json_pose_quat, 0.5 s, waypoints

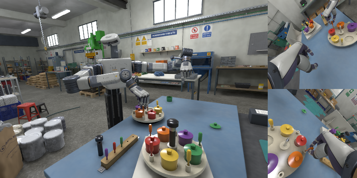R 577 -29 121, 4 2 -100, 86 50 4, 1, tips 15 34 124, 16 55 126, 7 45 63, -10 43 56, -22 42 51. L 581 299 239, 1 0 -100, -64 77 0, 20, tips 15 -22 124, 15 -72 125, 6 -43 74, -10 -40 66, -21 -39 60. Base. Camera 1217 -420 416, -87 44 -23, 47 88 -5
{"right": {"position": [0.577, -0.029, 0.121], "rotation": [0.010, 0.500, 0.866, 0.019], "gripper": 0.001, "thumb": [0.015, 0.034, 0.124], "index": [0.016, 0.055, 0.126], "middle": [0.007, 0.045, 0.063], "ring": [-0.010, 0.043, 0.056], "little": [-0.022, 0.042, 0.051]}, "left": {"position": [0.581, 0.299, 0.239], "rotation": [0.004, -0.341, 0.940, -0.001], "gripper": 0.020, "thumb": [0.015, -0.022, 0.124], "index": [0.015, -0.072, 0.125], "middle": [0.006, -0.043, 0.074], "ring": [-0.010, -0.040, 0.066], "little": [-0.021, -0.039, 0.060]}, "base": [0.000, 0.000, 0.000]}

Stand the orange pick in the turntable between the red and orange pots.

{"right": {"position": [0.577, -0.029, 0.109], "gripper": 0.000, "thumb": [0.017, 0.045, 0.121], "index": [0.018, 0.043, 0.121], "ring": [-0.010, 0.042, 0.056], "little": [-0.021, 0.041, 0.051]}, "left": {"rotation": [0.002, -0.344, 0.939, -0.001], "index": [0.015, -0.071, 0.125], "middle": [0.006, -0.043, 0.075]}}
